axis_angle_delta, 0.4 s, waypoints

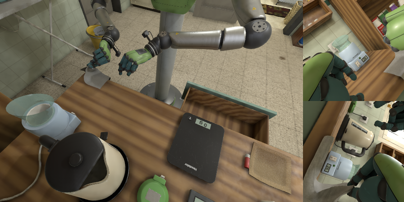R 538 -246 937, 86 -48 -17, 51 85 16, 0, tips 12 41 125, 17 52 126, 6 45 63, -10 43 56, -22 41 51. L 526 -77 940, 48 -34 -81, -66 47 -59, 16, tips 15 -25 124, 16 -68 126, 6 -43 75, -10 -41 66, -21 -40 59. Camera 912 172 1388, -53 -16 -83, -33 94 2

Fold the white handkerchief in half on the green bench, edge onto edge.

right position: 0.5 4.6 -2.4; rotation: -1.00 0.03 0.02 37.5; thumb: 0.4 1.4 -0.4; index: 0.2 -1.2 -0.4; middle: 0.0 0.0 0.0; ring: -0.1 -0.1 0.0; little: 0.0 0.0 0.0
left position: 0.0 0.3 0.2; rotation: 0.22 0.83 -0.51 1.6; gripper: 1.6; thumb: 0.0 0.0 0.0; index: 0.0 0.0 0.0; middle: 0.0 0.0 -0.1; ring: 0.0 0.0 0.0; little: 0.0 0.0 0.0
